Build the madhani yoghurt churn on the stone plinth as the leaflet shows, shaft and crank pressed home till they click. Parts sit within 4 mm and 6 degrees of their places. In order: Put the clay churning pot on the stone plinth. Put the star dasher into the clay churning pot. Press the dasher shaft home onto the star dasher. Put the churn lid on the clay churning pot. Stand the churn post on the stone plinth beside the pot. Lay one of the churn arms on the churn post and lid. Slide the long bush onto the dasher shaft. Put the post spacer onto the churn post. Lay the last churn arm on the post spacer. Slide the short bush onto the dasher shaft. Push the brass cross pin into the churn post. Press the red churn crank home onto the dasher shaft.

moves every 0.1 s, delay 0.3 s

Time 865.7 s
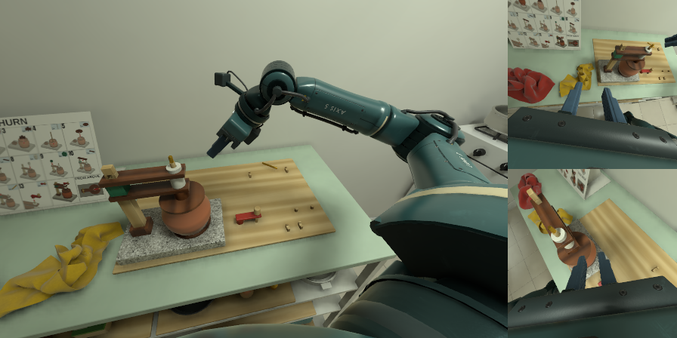C538 R480568355438578513524502597021e585548332 L392533271503571571600500496036e378542176 E468539

R533529537497506490500
R533530537497506490500
R532530536497506491500
R531531535497506491500
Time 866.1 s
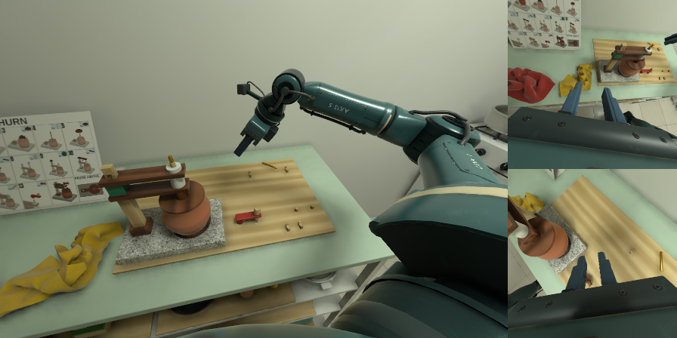C538 R495579372450586515533503594021e587548330 L392533271503571571600500496036e378542177 E468539

R531532535497506491500
R531533535497506492500
R531533534497506492500
R530533533498506491500
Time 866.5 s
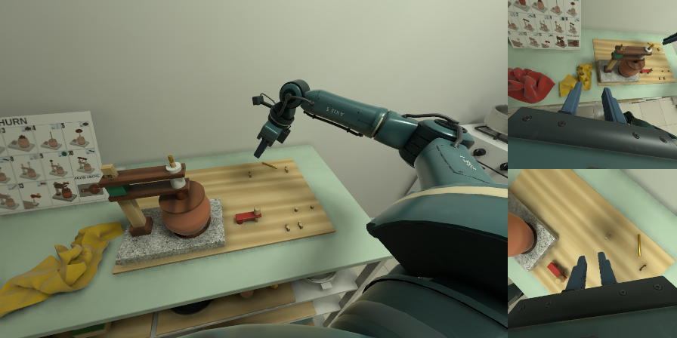C538 R508592387464592514542503591021e584550331 L392533271503571571600500496036e378542177 E468539

R528532532498506492500
R523527526498505494500
R517520518499503495500
R508510510500502497500
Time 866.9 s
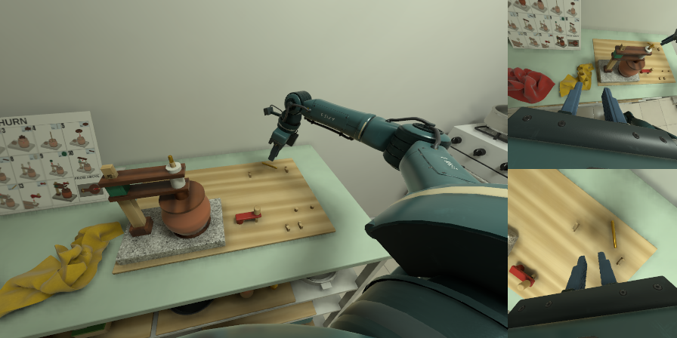C538 R521606402476596512550502587021e577554334 L392533271503571571600500496036e378542177 E468539

R502503504
hold
hold
R495510503501500500500
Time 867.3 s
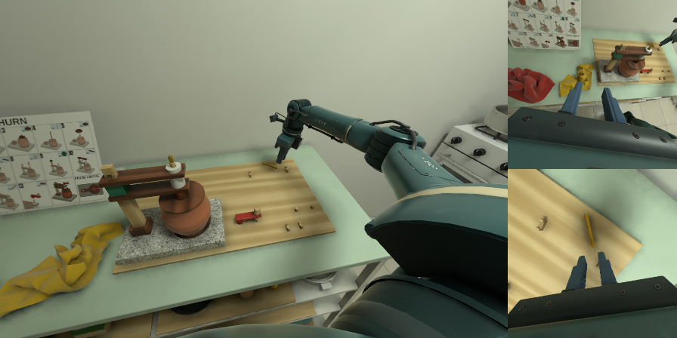C538 R527613408482598511554501584021e572555336 L392533271503571571600500496036e378542176 E468539

R491521507502499500500
R490525507
R493521505
R496514502
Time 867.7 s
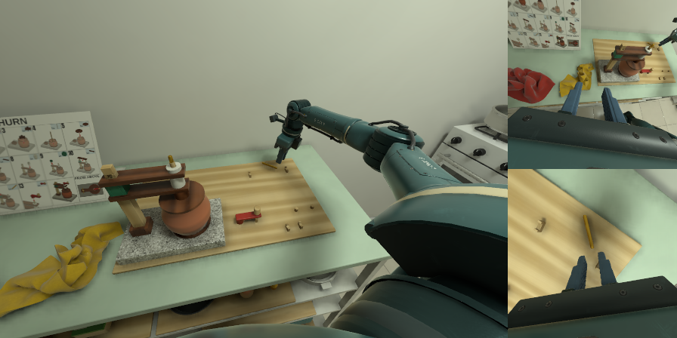C538 R526616409482598512553500585021e569557337 L392533271503571571600500496036e378543177 E468539

R498508501
hold
hold
R501500500500500500478
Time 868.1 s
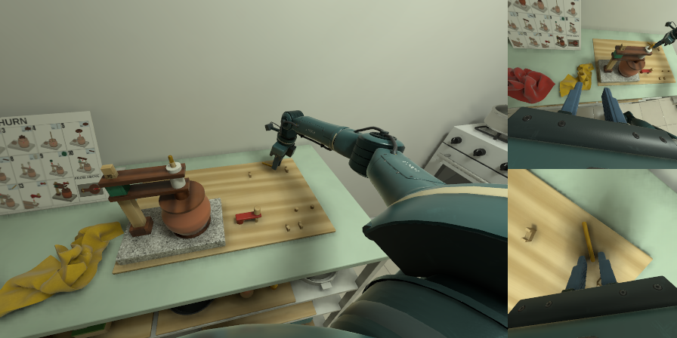C538 R523624411482598512553499585021e565559337 L392533271503571571600500496036e378542177 E468539

hold
R500500500
hold
hold
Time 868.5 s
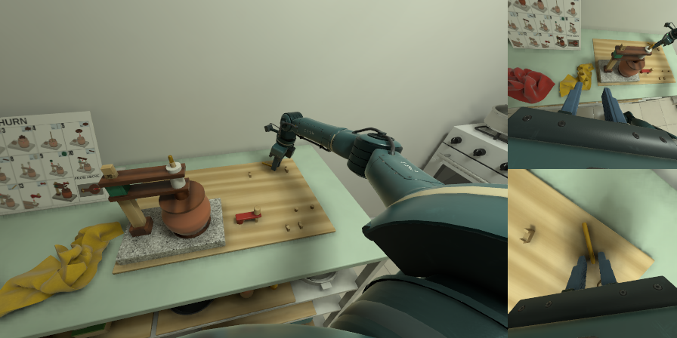C538 R524624411482598512553499585017e565560337 L392533271503571571600500496036e378542177 E468539

hold
hold
hold
R500486500
R497472497500501500500
